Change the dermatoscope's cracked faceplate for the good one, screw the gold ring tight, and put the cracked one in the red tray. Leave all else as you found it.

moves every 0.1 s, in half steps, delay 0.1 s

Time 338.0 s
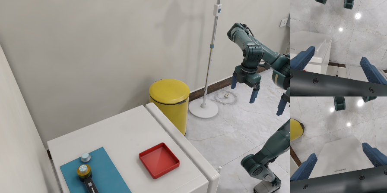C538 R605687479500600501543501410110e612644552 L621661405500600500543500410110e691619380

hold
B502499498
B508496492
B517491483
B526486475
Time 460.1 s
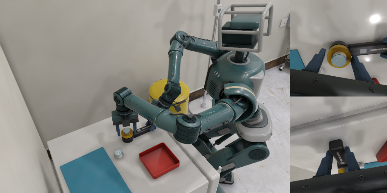C538 R498723464450582472549500413029e539651549 L472716451500600500596500526062e530662404

L500500500501388502500
L500500500500388500500
L500500500500388500500
L500500500500390500500e502488503
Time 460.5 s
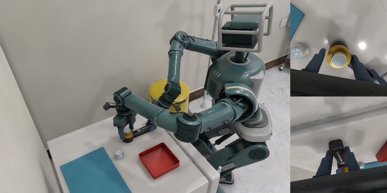C538 R498723464450582472549500413029e539651549 L472716451500600500545500589062e531661404

L500500500500388500500
L500498500500388500500
L500500500501388502500
L500500500501388502500
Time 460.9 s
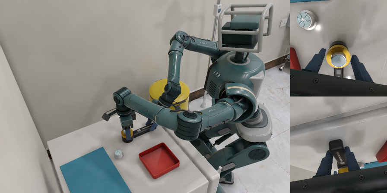C538 R498723464450582472549500413029e539651549 L472716451500600500464500593062e531659405

L500500500500388500500e501486504
L500500500500388500500
L500500500500390500500
L500500500500390500500
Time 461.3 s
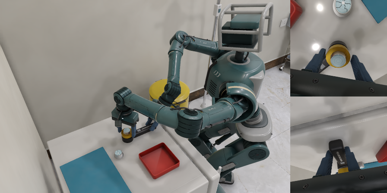C538 R498723464450582472549500413029e539651549 L472716451500600500406500535062e531657405

L498500501500388500500e502486506
L500500500500394500480
L500500500500436500500
L500500500500476500500
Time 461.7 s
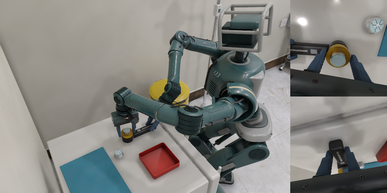C538 R498723464450582472549500413029e539651549 L472716451500600500408500460053e532655406

hold
hold
hold
L500500500500538500500
L500500500500578500500
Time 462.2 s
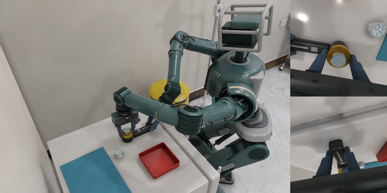C538 R498723464450582472548500413029e539651549 L472716451500600500410500456052e532654406

L500500500500592500500
L500500500500592500500
L500500500500592500500e499504498
L500500500500594500500
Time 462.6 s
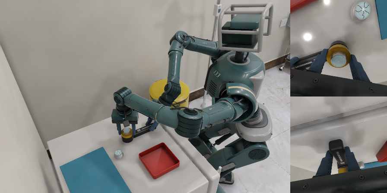C538 R498723464450582472548500412029e539651549 L472716451500600500401500516052e531657405

L500500500500592500500
L500500500500592500500
L500500500499594498500
L500500500499592498500
